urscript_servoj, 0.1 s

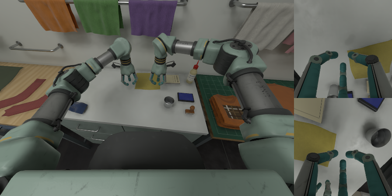R joints 96 15 -101 73 -112 99 39, 582 -71 528, 0 0 -100, -98 22 0, 22, tips 0 -23 145, 14 8 144, -15 8 145. L joints 77 17 -69 68 115 -124 -76, 609 116 506, 1 -2 -100, 97 24 1, 30, tips 0 23 146, 20 -12 146, -20 -11 147. Torso joints 346. Base. Head 0 52. Camera 103 0 973, 62 0 -79, 0 -100 0
servoj([1.6712, 0.2702, -1.7658, 1.2780, -1.9594, 1.7232, 0.6845]) # right
rq_move(216) # right
set_thumb([0.000, -0.023, 0.145]) # right
set_index([0.014, 0.008, 0.144]) # right
set_middle([-0.015, 0.008, 0.145]) # right
servoj([1.3460, 0.3047, -1.1956, 1.1933, 2.0068, -2.1687, -1.3251]) # left
rq_move(201) # left
set_thumb([0.000, 0.023, 0.146]) # left
set_index([0.020, -0.012, 0.146]) # left
set_middle([-0.020, -0.011, 0.147]) # left
set_torso([0.346])
set_base([0.000, 0.000, 0.0000])
set_head([-0.0023, 0.9019])

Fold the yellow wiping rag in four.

servoj([1.6458, 0.2388, -1.7754, 1.1708, -1.9535, 1.7095, 0.6247]) # right
rq_move(212) # right
set_thumb([0.000, -0.023, 0.146]) # right
set_index([0.015, 0.008, 0.144]) # right
set_middle([-0.014, 0.008, 0.145]) # right
servoj([1.3460, 0.2381, -1.1843, 1.0787, 1.9809, -2.1621, -1.3946]) # left
set_thumb([0.000, 0.024, 0.146]) # left
set_index([0.020, -0.012, 0.147]) # left
